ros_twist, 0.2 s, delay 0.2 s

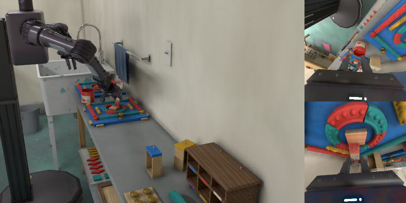R 514 -84 84, 51 51 -70, -71 70 0, 29. L 293 246 219, 10 -52 -85, 85 49 -20, 34. Base. Camera 59 -1841 719, 34 88 -34, 93 -36 0

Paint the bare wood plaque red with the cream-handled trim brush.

right_twist: {linear: {x: -0.032, y: -0.035, z: 0.000}, angular: {x: 0.00, y: 0.00, z: 0.00}}
right_gripper: {position: 0.001}
left_twist: {linear: {x: -0.005, y: -0.005, z: 0.003}, angular: {x: 0.00, y: 0.00, z: 0.00}}
left_gripper: {position: 0.034}
cmd_vel: {linear: {x: 0.000, y: 0.000}, angular: {z: 0.00}}
